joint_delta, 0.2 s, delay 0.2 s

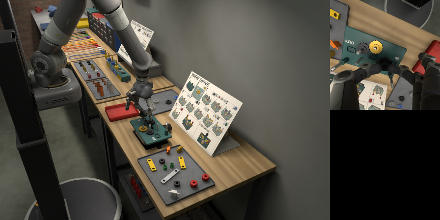R joints 40 29 20 128 -27 31 -121, 439 -153 142, -1 2 -100, -31 95 2, 15, tips 0 -20 158, 30 95 176, 0 18 161, -30 96 176. Torso joints 867. Base. Camera -6 -1231 863, 40 75 -52, 89 -47 1

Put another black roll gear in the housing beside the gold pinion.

R494508494498497493509485t500510494i500500500m500484491r500500500 B500500500
